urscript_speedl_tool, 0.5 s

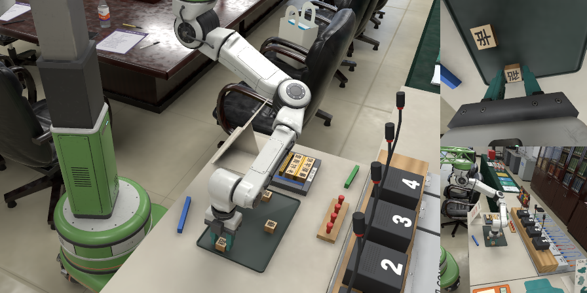R 33 1012 868, 0 100 0, 88 0 -47, 39. Base. Camera 1042, 2 61 80, 100 -3 0

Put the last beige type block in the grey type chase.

speedl(in_tool([-0.001, -0.001, 0.000, 0.00, 0.00, 0.00]), a=5)
rq_move(193)
set_base([0.000, 0.000, 0.000])
